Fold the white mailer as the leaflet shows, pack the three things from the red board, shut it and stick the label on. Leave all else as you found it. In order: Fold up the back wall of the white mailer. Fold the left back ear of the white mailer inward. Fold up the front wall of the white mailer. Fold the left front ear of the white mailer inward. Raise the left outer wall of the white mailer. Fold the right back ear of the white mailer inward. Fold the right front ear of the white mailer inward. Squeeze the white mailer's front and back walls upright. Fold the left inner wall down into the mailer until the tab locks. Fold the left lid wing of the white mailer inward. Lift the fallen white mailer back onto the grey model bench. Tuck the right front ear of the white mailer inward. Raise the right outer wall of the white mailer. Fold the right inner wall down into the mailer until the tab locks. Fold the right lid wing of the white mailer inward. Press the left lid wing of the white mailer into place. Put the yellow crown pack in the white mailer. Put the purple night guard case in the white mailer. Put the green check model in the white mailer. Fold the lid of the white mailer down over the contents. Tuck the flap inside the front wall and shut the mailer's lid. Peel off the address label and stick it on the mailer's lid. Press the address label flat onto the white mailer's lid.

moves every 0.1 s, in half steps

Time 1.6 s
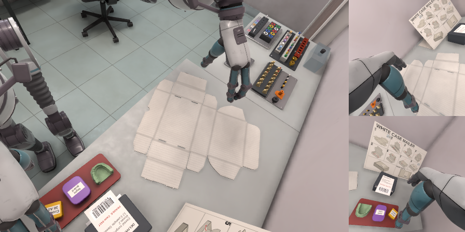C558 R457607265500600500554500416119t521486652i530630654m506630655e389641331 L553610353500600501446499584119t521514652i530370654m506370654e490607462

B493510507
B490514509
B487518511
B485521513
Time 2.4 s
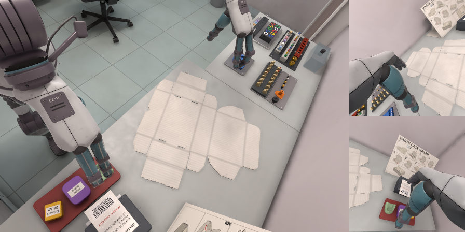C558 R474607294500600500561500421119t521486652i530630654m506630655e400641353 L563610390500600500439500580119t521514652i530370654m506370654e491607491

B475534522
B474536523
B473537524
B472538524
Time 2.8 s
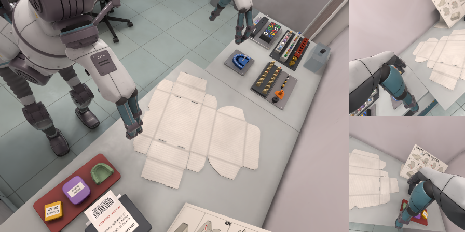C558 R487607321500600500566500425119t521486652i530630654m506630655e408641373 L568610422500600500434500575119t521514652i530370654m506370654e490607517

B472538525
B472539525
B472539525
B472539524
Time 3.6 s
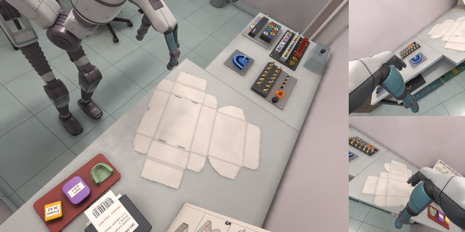C558 R506606377500600500576499435119t521486652i530630654m506630655e421641418 L572610489500600500424500565119t521514652i530370654m506370654e481608572

B478531520
B479529519
R499500497 B481526517
B484523514
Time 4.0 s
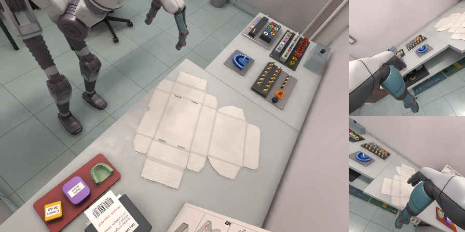C558 R511607398500600500580500440119t521486652i530630654m506630655e425641435 L572610514500600500421500561119t521514652i530370654m506370654e476608592

B486519512
B489516510
B491513508
B494509506
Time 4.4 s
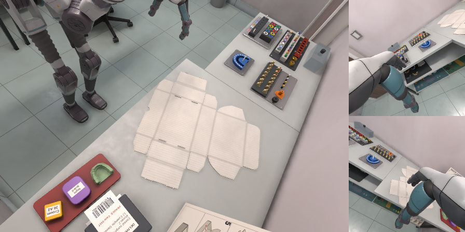C558 R514607410500600500581499442119t521486652i530630654m506630655e426641445 L571610527500600500419500559119t521514652i530370654m506370654e472608604

B496505504
hold
hold
hold
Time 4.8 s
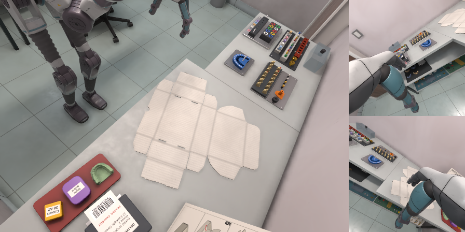C558 R514607411500600500582500442119t521486652i530630654m506630655e426641447 L570610528500600500419500558119t521514652i530370654m506370654e471607606

hold
hold
hold
hold
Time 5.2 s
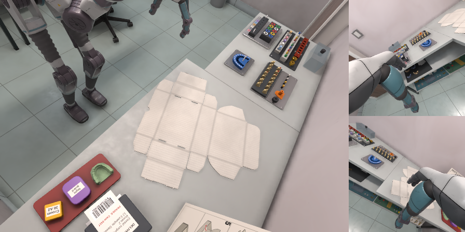C558 R514607411500600500582500442119t521486652i530630654m506630655e426641447 L571610529500600500419500558119t521514652i530370654m506370654e471607606

hold
hold
E488500
E463499
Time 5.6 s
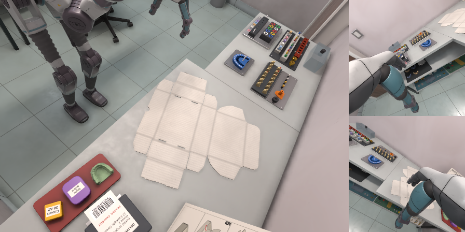C558 R514607411500600500582500442119t521486652i530630654m506630655e426641447 L571610528500600500419500558119t521514652i530370654m506370654e471607606

E430497
E397496
E372495
E357495
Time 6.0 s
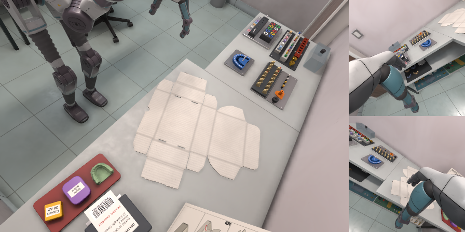C558 R514607411500600500582500442119t521486652i530630654m506630655e426641447 L571610528500600500419500558119t521514652i530370654m506370654e471607606

E356495
E368495
E392496
E426497
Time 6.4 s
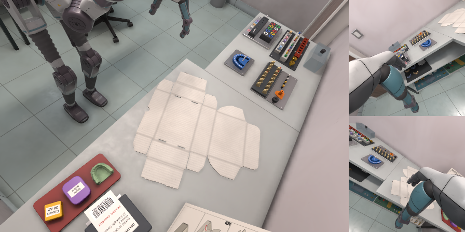C558 R514607411500600500582500442119t521486652i530630654m506630655e426641447 L571610529500600500419500558119t521514652i530370654m506370654e471607606

hold
hold
hold
hold
hold
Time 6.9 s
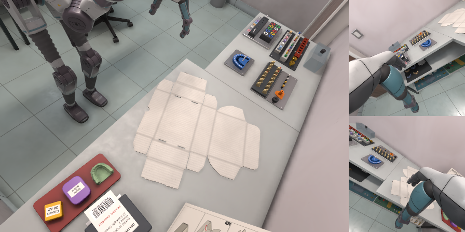C558 R514607411500600500582500442119t521486652i530630654m506630655e426641447 L571610529500600500419500558119t521514652i530370654m506370654e471607606

hold
hold
R506522464496480498500e481520426 L499502477494498502500t500497501i500503501m500503500
R511542427492462499500e457534349 L498506452487496503500t500494501i500507501m500507500
R512554403492454499500e442532313 L498506436485494505500t500491501i500509501m500510500
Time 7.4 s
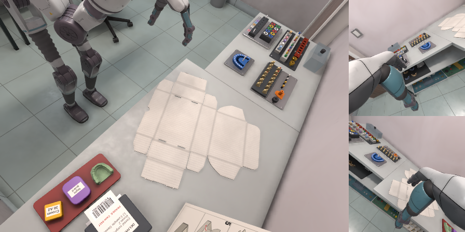C558 R516612402501600495590497457119t521486652i530630654m506630655e422645433 L570611522498600494418502557113t522509653i530377655m506375654e472609605

R513550402492452497500e433516312 L499504435485494505500t500490500i500510500m500511500
R510552407492452497500e424504320 L497508442485494505500t500490500i500509500m500511500
R511548414492452497500e429494353 L497506447483494504500t500489500i500510500m500510500
R509548413493452498500e440490393 L497504447483494504500t500489500i500510500m500510500
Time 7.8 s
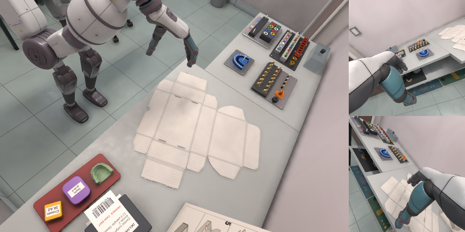C558 R518623383504599488600495491119t521486652i530630654m506630655e408646396 L570612509495598483415505552086t522495653i530389655m506389654e475612600

R511554409493452498500 L499508443483494504500t500489500i500510500m500510500
R514556403492450497500e445476399 L499510440484494506500t500489500i500510500m500511500
R513556402490450498500e445464389 L498508439483494504500t500489500i500511500m500511500
R510554399490450498500e456462406 L496508437483494504500t500490500i500511500m500511500
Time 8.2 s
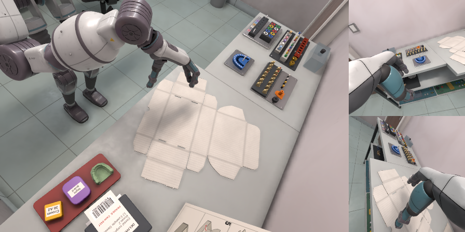C558 R521635363509598483596496528119t521486652i530630654m506630654e398641376 L569614496492595471413508548059t522481653i530403655m506403655e477618594

R510554404492450497500 L496508440483492504500t500491500i500511500m500511500
R511556406492450497500 L497508442484492506500t500491500i500511500m500511500
R513554405489450496500 L499508440485494505500t500491500i500511500m500511500
R508540427492462497500 L498510439484494503500t500490500i500511500m500511500
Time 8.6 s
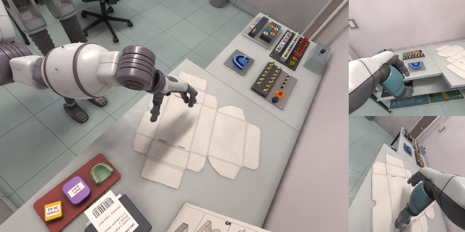C558 R524646343517597481580498560119t521486652i530630654m506630655e395633362 L568615483491591460410509542033t522470653i530417655m506417655e478624586

R503518463 L498510439483494504500t500490500i500507500m500507500
R500502494 L496508440483494504500t500490500i500506500m500505500
L497506442483494504500t500498499i500504499m500502499
L497508442483494504500t501491497i500510497m500506498e491540447
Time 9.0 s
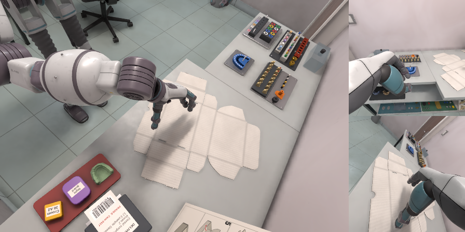C558 R524647341518596481578498563119t521486652i530630654m506630654e395631360 L568617469490585449408511537017t522461653i530425654m506424654e478631577

L498510439483494504500t500498500i500501500m500502500
L496510437483492504500t500497500i500502500
L496508437483492504500t500491497i500505498m500502499
L496508440484494503500t499501500i500498500m500499500
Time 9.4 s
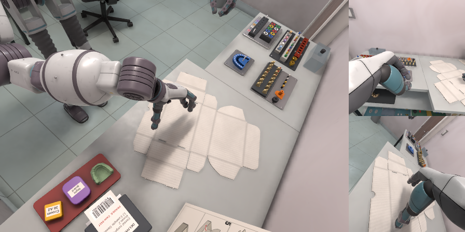C558 R524647341518597481578498563119t521486652i530630654m506630654e395631360 L567618455490578438406512531004t522453651i530431653m506427653e476639565

L496510440485494505500t499503501
L496510440484494506500
L496510437483494504500i500498501m500500501
L498508439483492504500t500501501
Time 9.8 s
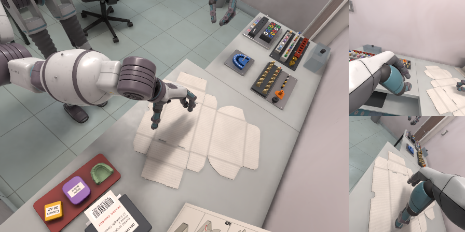C558 R524647341518596481578498563119t521486652i530630654m506630654e395631360 L566620442490570429404512525013t521458653i530425655m506425655e473645554

L498508439483492504500
L495510439483494504500
L495512439485494505500
L498510439485492505500
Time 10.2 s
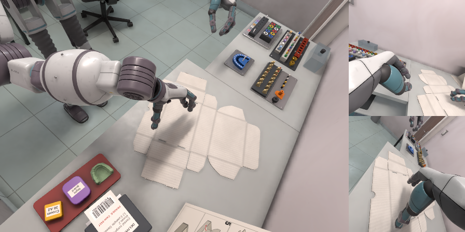C558 R524647341518596481578498563119t521486652i530630654m506630654e395631360 L566621429491561421402510520014t521459653i530425655m506425655e469650541

L498508439483492504500
L495510439483494504500
L495510439484494503500
L496510437483494504500
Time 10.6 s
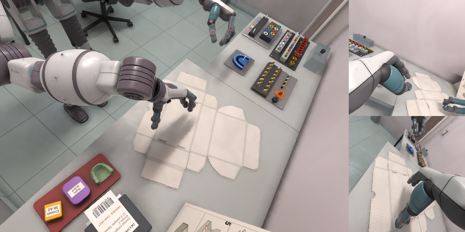C558 R524647341518596481578498563119t521486652i530630654m506630654e395631360 L565623415493550414401509514014t521459653i530425655m506425655e464654528

L496510437484492506500e483510459
L496510437484492506500e492506472
L498510439484492503500e498502483
L495510439483494504500e505498490
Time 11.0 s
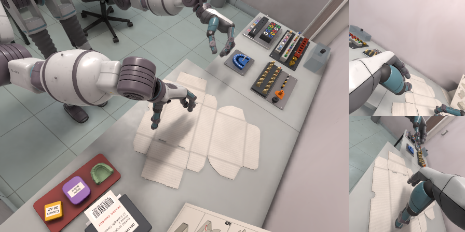C558 R524647341518597481578498563119t521486652i530630654m506630654e395631360 L564624403495541409401507508014t521459653i530425655m506425655e462656521

L495508439483494504500e504498486
L496508456487494503500e496500480
L497506479e493502485
Le498502494
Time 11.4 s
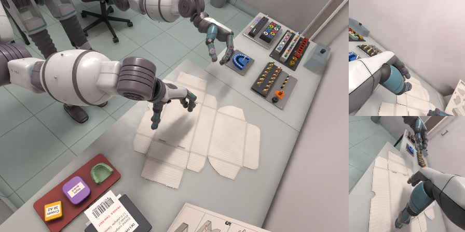C558 R524647341518596481578497563119t521486652i530630654m506630654e395631360 L564625393498532405400505504014t521459653i530425655m506425655e462655519

hold
hold
hold
R497526500 L511524482e525490513
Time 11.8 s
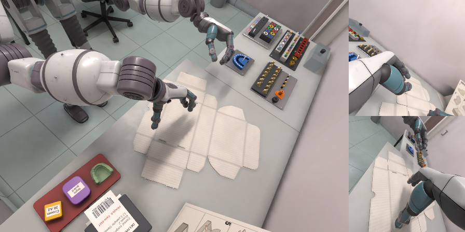C558 R524647341518596481578497563119t521486652i530630654m506630654e395631360 L564626393498532405400505504014t521459653i530425655m506425655e462656518

R494548502 L522550465500502500500e536484511
R496550501 L527562458e530488495
R500530500 L526560457500502500500e520492480
R500526500 L524562458
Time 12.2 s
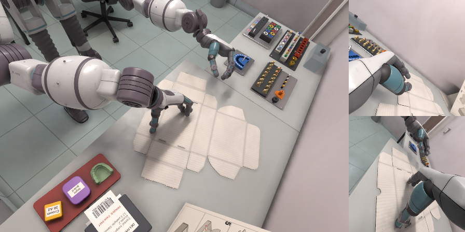C558 R523656341518597481578498563119t521486652i530630654m506630654e393633362 L569639384496532406400505506014t521459653i530425655m506425655e468653518

R498522501 L521554460
R500514500 L513536475500500500500
hold
hold
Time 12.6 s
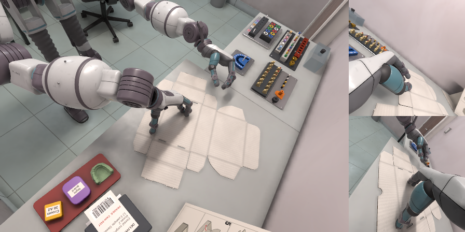C558 R523657341518596481578498563119t520486652i529630653m506630654e393634362 L572645380496532405400505506014t521459653i530425655m506425655e471652515

Rt502501500
hold
R500512497i501500500
Rt503502501 L503500497
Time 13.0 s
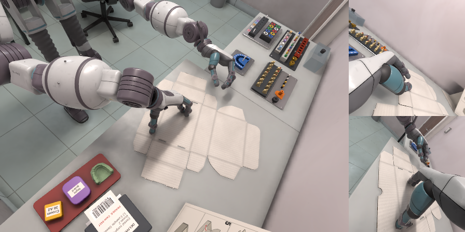C558 R523657341518596481578498563119t520485651i529630653m506630654e393634362 L571645380496532405400505506014t521459653i530425655m506425655e470652515

L505500496
Ri502499500
Rt504502501i502499501
hold
hold
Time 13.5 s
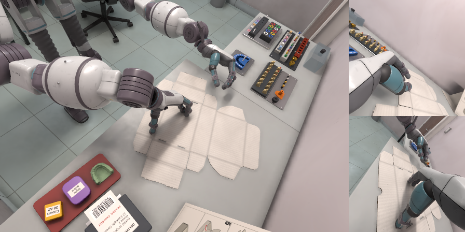C558 R523657341518596481578498563119t521486652i530631653m506630654e393634362 L572645380496532405400505506014t521459653i530425655m506425655e471652514

R489516509503504500500i501498501
R477518520503508500500t504502501
R463516534500514500500i502497501
R456516543500520500500t508502501e448540534
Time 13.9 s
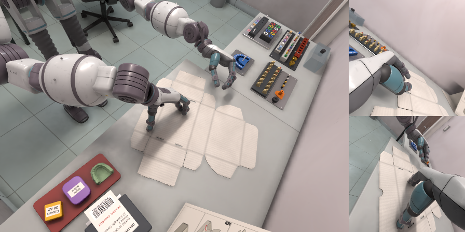C558 R521657344517596480580498560119t518486651i529631653m506630654e388637364 L572645380496532405400505506014t521459653i530425655m506425655e471652514

R451516550503522500500e445542540
R449516552501522502500t509502501e446538541
R448516550501522502500t510503501i502496501
R449516552503524500500t511503501
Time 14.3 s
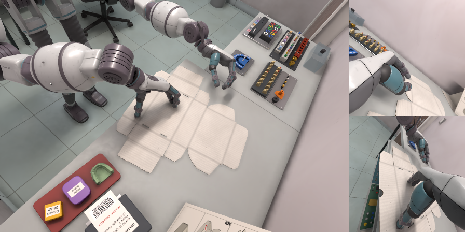C558 R511657354514596477589498546119t518486651i529631653m506630654e377644372 L572645380496532405400505506014t521459653i530425655m506425655e471652514

R450516549503524500500
R451518547501522502500t511505502i502494502
R460518540501518502500t511506502
R471516530501514502500t508506501i502490503
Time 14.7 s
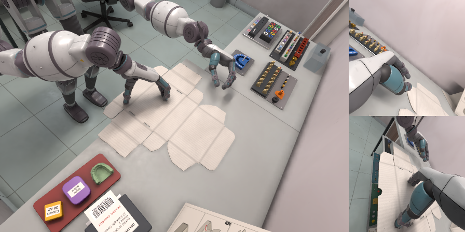C558 R500657364510596475595497530119t523486651i529632652m506631654e369650379 L572645380496532405400505506014t521459653i530425655m506425655e471652514

Rt508505501i502488504
R494516508t507505501i502486504
Ri502485504
R497516503501500502500t506504501i503484504
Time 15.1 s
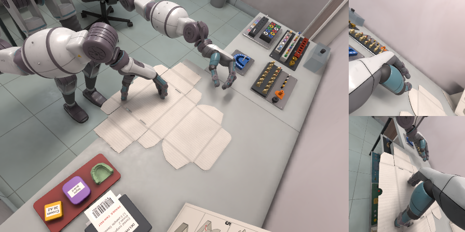C558 R498657366510596475596497527119t524488652i529630653m506631654e367651381 L572644380496532405400505506014t521459653i530425655m506425655e471652514

Ri503484504
Rt505503500i502483504
Rt504503500i502483504
Rt506503501
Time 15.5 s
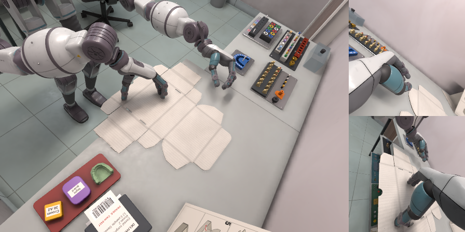C558 R498657366511596476596496527119t524488651i530627654m506631654e367651381 L572645380496532405400505506014t521459653i530425655m506425655e471652514

Rt504503501
hold
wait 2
Rt503503500
Ri503486503
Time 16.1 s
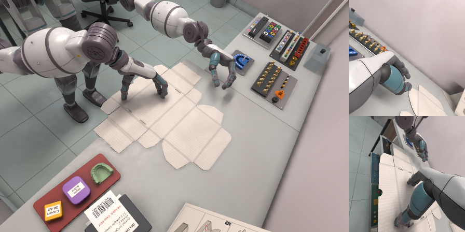C558 R498657366511596476596496527119t524488651i530626654m506631654e367651382 L572645380496532405400505506014t521459653i530425655m506425655e471652514

Rt504503500
Rt503503500
Rt505503501
Rt503503501i502486503
Rt502504501
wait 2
Rt501504501
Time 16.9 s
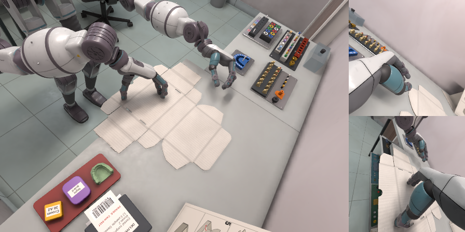C558 R498657366511596476596496527119t524488651i530625655m506631654e367651382 L572644380496532405400505506014t521459653i530425655m506425655e471652514

hold
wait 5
R496518501491498492500t501504501 L497502497500502500500
R493518504480498480500e445518531
R488518505477500473500i501488503 L495502497500504500500
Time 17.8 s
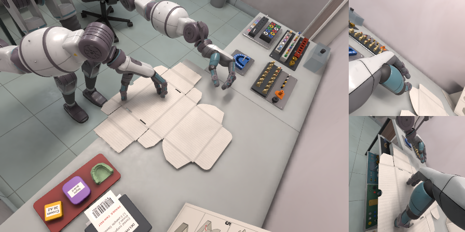C558 R498657367518594470596490527119t524487651i531623655m506631654e362653385 L571645380495532405400505507014t521459653i530425655m506425655e471652515

R490518503475500471500t500504501 L495502497
R491518502475498471500i501490502 L496502495
R493518501477498473500i500492501 L495506488501504502500
R496518498486498483500i500494501 L489514462501516502500
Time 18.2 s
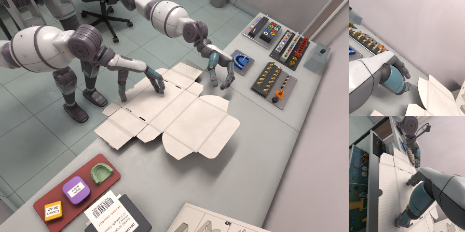C558 R497657367537582456592474530117t524488651i531620656m506630654e348656393 L570645379493532406401505509014t521459653i530425655m506425655e472651516

L482520436501528504500
R503514495497500500500 L480526428502534509500
Rt500503500i501495501 L480530430505536512500e605428497
L478526435506540513500e579440466
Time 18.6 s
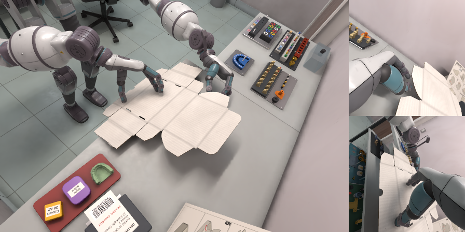C558 R496657368540579454591472531116t523488651i530620656m506630654e345656395 L564649365470533410405500531014t521459653i530425655m506425655e492639517

Ri500496500 L475518437506544513500e554452437
R506512489513498515500 L478510453505536509500e531468444
R514510485529498533500i500496501 Le516484473
R517506483539498545500
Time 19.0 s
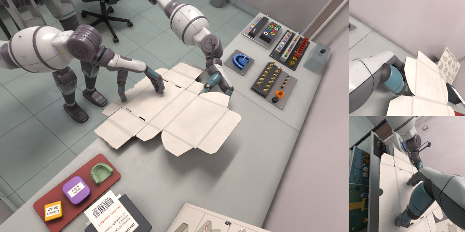C558 R497657367532587462593478529116t523489651i529621655m506630654e352654389 L559651357449533420415493552013t520458653i530425655m506425655e499633507

R517508483542498551500i501495501
R516512481543498553500t500501501i502495501e615470443 Lt502501500
R514520483543500553500t499497501i502494502e612470459 L502500496
R511522488530500541500t498496500i502492502 L498504486503520500500t504501500i500499500m500499500
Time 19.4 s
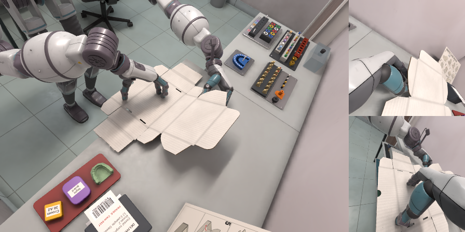C558 R498656365503600492596499529116t523490652i529621656m506631654e373648378 L559652357449533420415494552013t519459653i530425655m506425655e499633507

R505520496512500524500t498497500i502495501 L492506470507548499500
Rt499498500i502499500 L480496464509564495500t504504501i500498500m500498500
Ri502500500 L459474477505562488500t504507501i500496500m500496500
Ri502500500 L444458496503554482500t505505501i500498500m500498500
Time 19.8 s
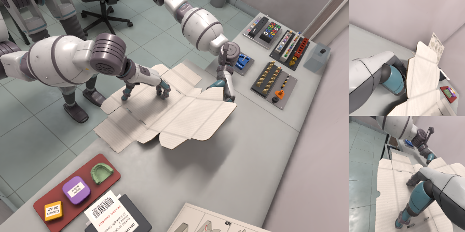C558 R499656365498600498596502529118t521486652i530619656m506630654e377647376 L555651353427536443437493577016t520459653i530424655m506424655e507621489

Ri502500500 L433460511500542479500t505508500i500496500m500496500
R498520504496500511500i501500500m499500502 L431470517499532477500t504509500i500495500m500495500
R497520505487500509500m498500502 L436486524496520477500t502509500
R497522508475500505500 L446494526495510478500t501507500
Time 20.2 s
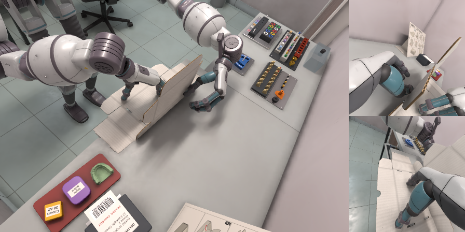C558 R499656365499600497596502528119t521486652i530621656m506631654e376647377 L541644356420549464461503592029t524467653i530418655m506418655e508621492

R495524512459500498500i501500500 L455504528495502485500t500505500e493526559
R494526518445500494500m499499501 L464510526498500491500e492522552
R494530518441502493500m501499500 L474516522498500494500t499503501e490520540
R495532515444502493500m501499499 L480520517499500496500
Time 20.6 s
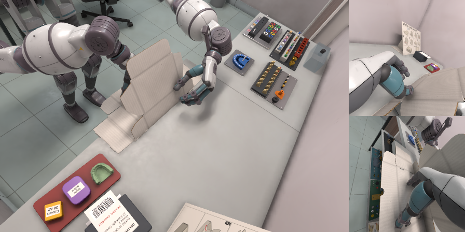C558 R498656367510592463596500527119t521486652i529621656m505630656e366650380 L531645363426557464463510593032t524469653i530417655m506417655e506625503

R496532511449502496500m501500499 L485522513499500496500t498502501
R500530506460502500500 L489520509497500497500
R503528500477502507500i505499501 L495516504t497502501
R503524495494502511500 L503508497
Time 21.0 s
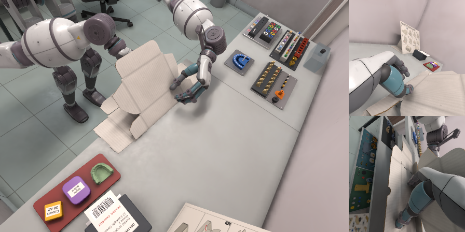C558 R497657369517579442597498526119t521486652i526623655m506630655e358652383 L528648365427558464464512592030t524467653i530417655m506417655e504628507

R505520488509502516500i506499500 L514496485503500503500t496504501
R507518484523500520500i507501500 L526488478502500506500t495504501
R509516479538500526500i507501500 L536484472502500509500t496503500
R509518479545502527500i508501500 L542490469503500510500
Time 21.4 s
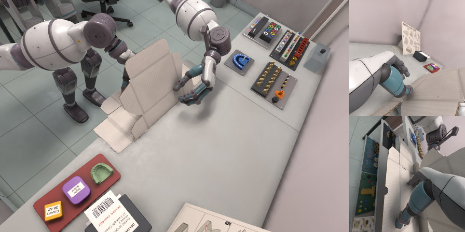C558 R497656368513588454596500527119t521486652i527624655m506630655e363650380 L532645362425556465463509593032t520469654i530417655m506417655e506625501

R510518484538502526500i508500500 L548496467505498515500
R506520489525500523500i508500500 L553504470504496517500t500499500i500501500
R505522496512500516500 L553510476504492520500t501497500m500501500
L547512484504488517500t502496500
